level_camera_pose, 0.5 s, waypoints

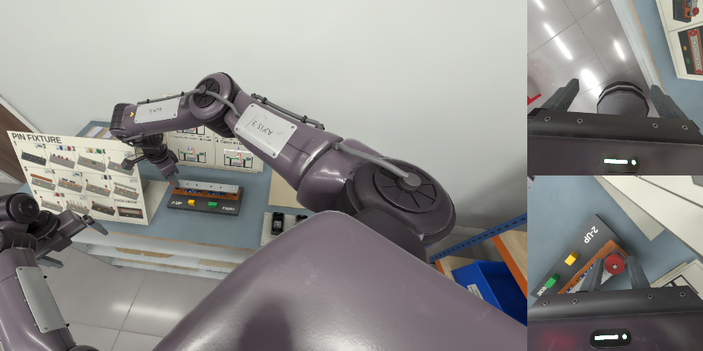R -328 589 440, 0 100 0, -68 0 74, 38. L -512 574 192, 0 100 0, 65 0 76, 110. Base. Head -49 52. Camera 681, 0 79 62, 100 0 0
R418647360500600500432500574038 L372644298500600500565500576110 B500500500 E500500

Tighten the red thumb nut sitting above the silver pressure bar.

R418647360500600500429500571022
